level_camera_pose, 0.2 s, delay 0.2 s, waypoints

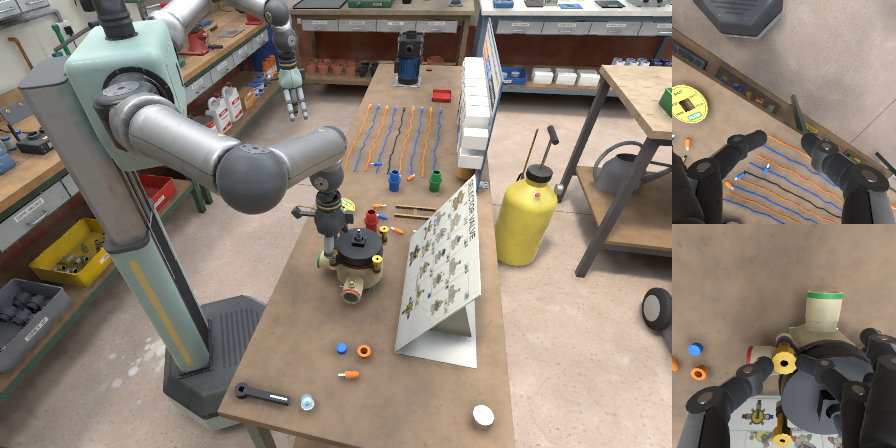R -43 699 704, 0 100 0, 14 0 99, 20, tips 0 -19 144, 23 77 145, 0 18 146, -23 86 142. L -180 572 1302, 0 100 1, -28 -1 96, 32, tips 0 26 145, 23 -103 129, 0 -24 147, -23 -100 131. Base. Camera 857, -3 65 76, 100 5 0
R489675426500600500514500599020t500500500i500500500m500500500r500500500 L455643576500600501472499596032t500500500i500500500m500500500r500500500 B500500500

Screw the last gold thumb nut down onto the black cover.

R489675426500600500517500599024t500497500m500502500 Lr500497497
